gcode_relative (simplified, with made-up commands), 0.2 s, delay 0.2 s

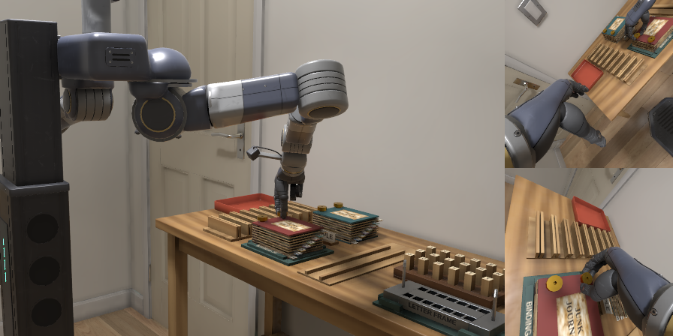R 493 -71 75, 0 0 -100, 53 85 0, 18, tips 15 29 124, 24 63 126, 6 62 125, -10 43 56, -22 41 51. L 307 276 258, -12 0 -99, -96 24 12, 96, tips 15 12 123, 21 -106 124, 4 -106 125, -13 -107 122, -28 -104 102. Base. Camera -396 -1170 443, 57 80 -18, 81 -58 2

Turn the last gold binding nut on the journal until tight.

T1 G91 G1 X0.7 Y-0.1 Z0.0 A0.0 B0.0 C-9.3 S3.2
